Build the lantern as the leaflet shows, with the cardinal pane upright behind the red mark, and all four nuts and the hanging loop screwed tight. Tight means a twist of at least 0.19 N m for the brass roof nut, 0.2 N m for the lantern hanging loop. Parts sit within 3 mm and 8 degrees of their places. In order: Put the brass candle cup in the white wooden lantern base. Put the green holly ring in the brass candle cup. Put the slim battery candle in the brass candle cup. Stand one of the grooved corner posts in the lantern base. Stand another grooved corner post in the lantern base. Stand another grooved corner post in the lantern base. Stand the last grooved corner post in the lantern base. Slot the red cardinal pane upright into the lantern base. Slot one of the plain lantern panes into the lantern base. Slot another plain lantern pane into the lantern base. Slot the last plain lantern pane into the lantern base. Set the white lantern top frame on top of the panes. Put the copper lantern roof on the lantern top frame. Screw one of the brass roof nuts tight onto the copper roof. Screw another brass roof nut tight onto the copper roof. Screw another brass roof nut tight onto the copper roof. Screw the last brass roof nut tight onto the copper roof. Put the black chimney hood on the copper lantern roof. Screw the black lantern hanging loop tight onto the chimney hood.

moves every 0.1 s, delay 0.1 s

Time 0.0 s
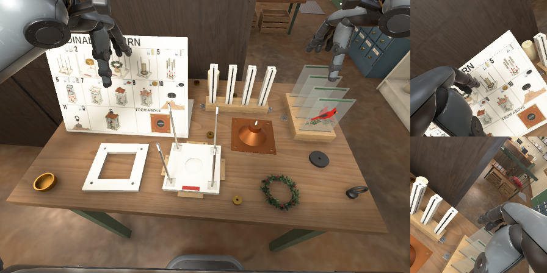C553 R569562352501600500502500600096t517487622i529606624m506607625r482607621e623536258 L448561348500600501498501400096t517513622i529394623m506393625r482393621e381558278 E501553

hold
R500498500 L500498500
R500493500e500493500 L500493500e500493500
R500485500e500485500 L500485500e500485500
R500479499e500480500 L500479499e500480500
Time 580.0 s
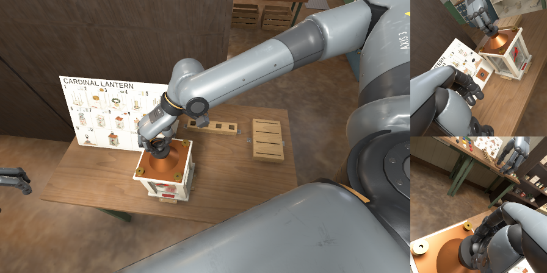C558 R467618318497600498407497464014t511532622i525560625m506564625r487541558e573538330 L390607278499600500439499421044t517484623i526423625m506423625r487460566e386529181 E477557

hold
hold
R499498501503499499500t513530488i498482493m500481491r500501499
R499497502503497499500t506513497i499492498m500492497
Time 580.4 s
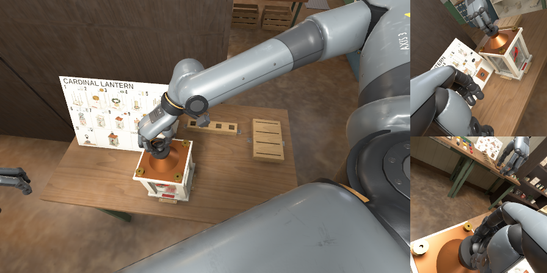C558 R467618318497600497408496462014t512531622i525560625m506564625r486542557e572538330 L390607278499600500439499421044t517484623i526423625m506423625r487460566e386529181 E477557

R499497502503498499500t499500500i500501500m500501500r500499500
R498497502t499499500r500499501
R498497501t500499500i500501500m500502500
R498498501501501499500t501499500i500502500m500502500
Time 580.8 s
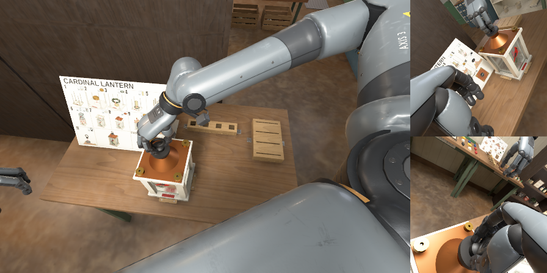C558 R467618318498600499409498459020t511528623i525563625m506566625r487542557e571538330 L390607279499600500439499421044t517484623i526423625m506423625r487460566e386529181 E477557

R499498501t501498500i500504500m500504500
Rt503491500i501513499m500509500r500499504
Rt505483500i502518499m500513500r500498506
R501499499t504484501i502516500m500513500r500498506
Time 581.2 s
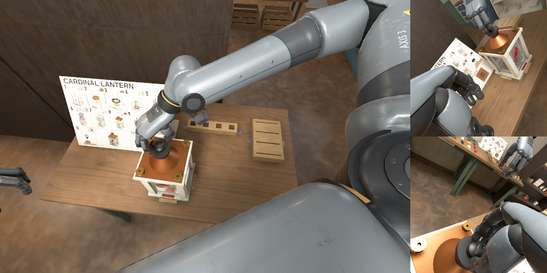C558 R467617318498600500408498460032t513523623i526570625m506572625r487541559e571537330 L390607278499600500439499421044t517484623i526423625m506423625r487460566e386529181 E477557

Rt502490501i501509500r500500505
R500498500t501497500r500500504
R500495501
R500491500
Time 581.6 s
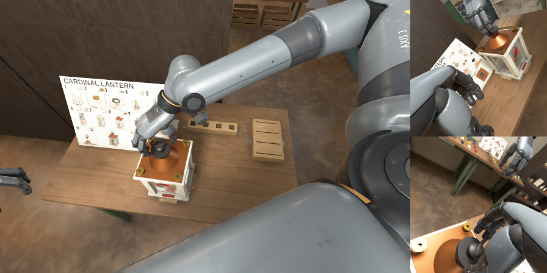C558 R467616318499600500408499460056t517510623i527583625m506583625r487540566e571537330 L390607278499600500439499421044t517484623i526423625m506423625r487460566e386529181 E477557

R500487500
R500483500
R500482499
R500483499
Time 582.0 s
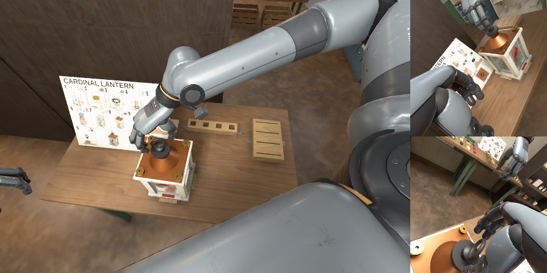C558 R467610318498600500408499460056t517510623i527583625m506583625r487540567e573534329 L390607278499600500439499421044t517484623i526423625m506423625r487460566e386529181 E477557

R500485500
R500489500
R500495500
hold
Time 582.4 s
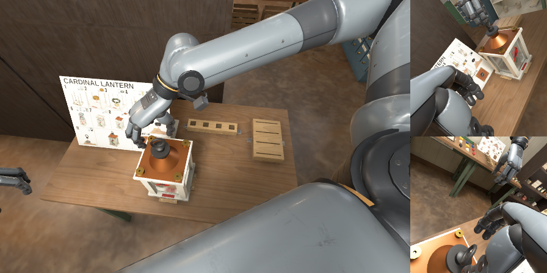C558 R467604318498600500408499460056t517510623i527583625m506583625r487540567e574532328 L390607278499600500439499421044t517484623i526423625m506423625r487460566e386529181 E477557

hold
R504489502500501500500e504491496
R510479504500502500500
R527480508500505500500
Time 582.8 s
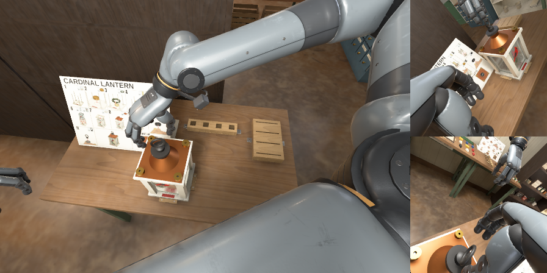C558 R468601318498600500408498461056t517510623i527583625m506583625r487540567e576529326 L390607278499600500439499421044t517484623i526423625m506423625r487460566e386529181 E477557

R544489513500509499500
R554498517500511499500
R555504517500511500500
R544505514500509500500
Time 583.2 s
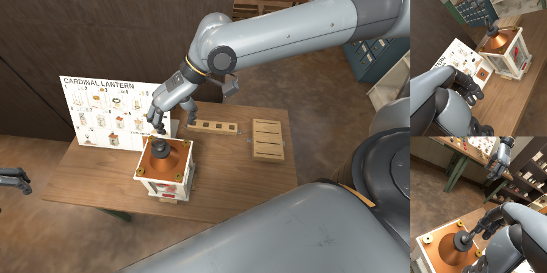C558 R487598324499600501404499473056t517510623i527583625m506583625r487540567e596527311 L390607278499600500439500421044t517484623i526423625m506423625r487460566e386529181 E477557

R531504511499506499500
R524504510499505499500e513492480
R524504510500505499500e510488480
R531503511501507499500e513492474
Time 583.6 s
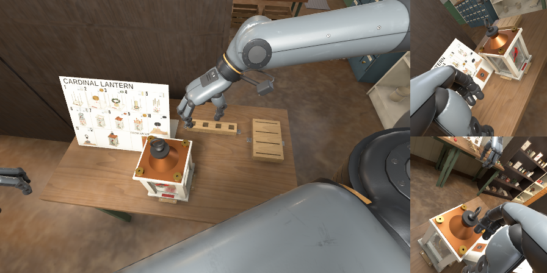C558 R501600329499600500401499483056t517510623i527583625m506583625r487540567e603524301 L390607278499600500439499421044t517484623i526423625m506423625r487460566e386529181 E477557

R541504512500509499500
R548506513500510499500
R553507516500510499500
R554507518500511499500
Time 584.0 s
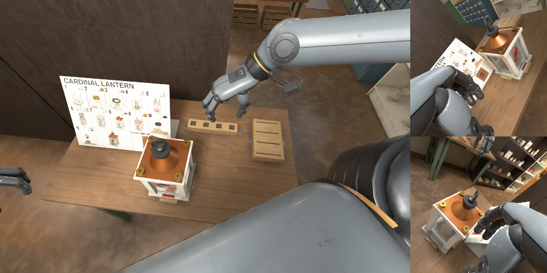C558 R519602334499600501400499497056t517510623i527583625m506583625r487540567e611527285 L390607278499600500439499421044t517484623i526423625m506423625r487460566e386529181 E477557

R550508518500511499500e512510466
R543509515500509499500e507509476
R530509511500506499500e504505486
R519509506500504499500
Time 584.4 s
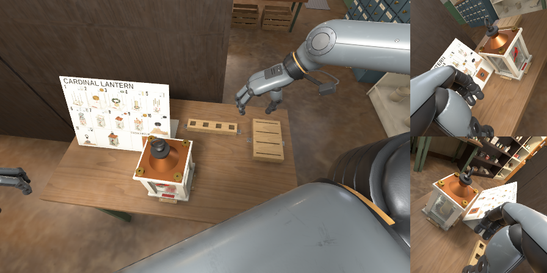C558 R540605341499600501401499511056t517510623i527583625m506583625r487540567e615531274 L390607278499600500439500421044t517484623i526423625m506423625r487460566e386529181 E477557

R509506503
hold
hold
hold
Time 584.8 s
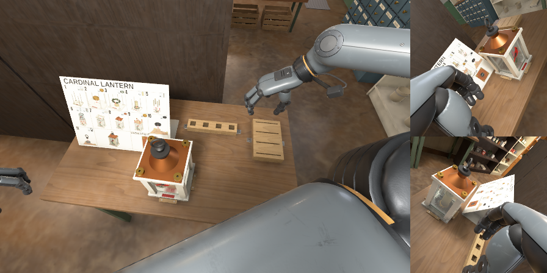C558 R543608342500600501401500514056t517510623i527583625m506583625r487540567e615531273 L390607278499600500439499421044t517484623i526423625m506423625r487460566e386529181 E477557

hold
hold
R499499500
hold
hold
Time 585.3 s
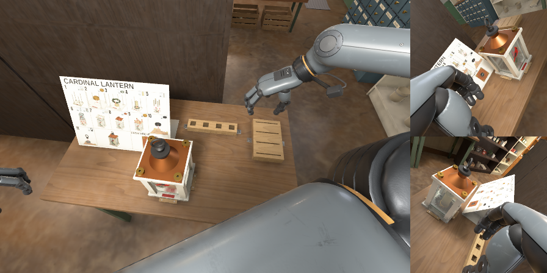C558 R543607342500600501401500513056t517510623i527583625m506583625r487540567e615531273 L390607278499600500439499421044t517484623i526423625m506423625r487460566e386529181 E477557

hold
hold
hold
hold
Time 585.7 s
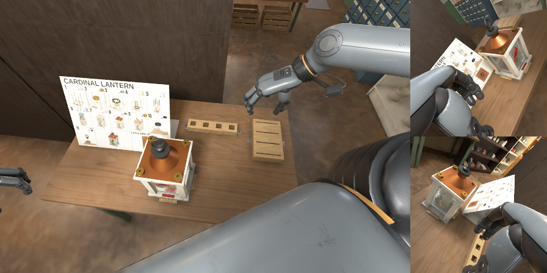C558 R543607342500600501401500513056t517510623i527583625m506583625r487540567e615531273 L390607278499600500439499421044t517484623i526423625m506423625r487460566e386529181 E477557

hold
hold
hold
hold
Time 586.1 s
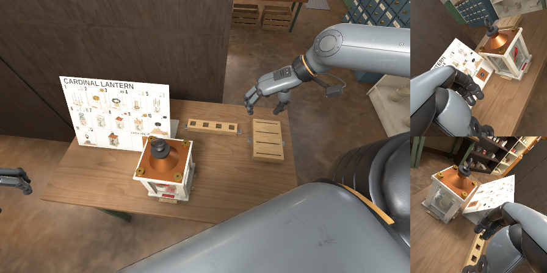C558 R543607342500600501401500513056t517510623i527583625m506583625r487540567e615531273 L390607278499600500439499421044t517484623i526423625m506423625r487460566e386529181 E477557

done
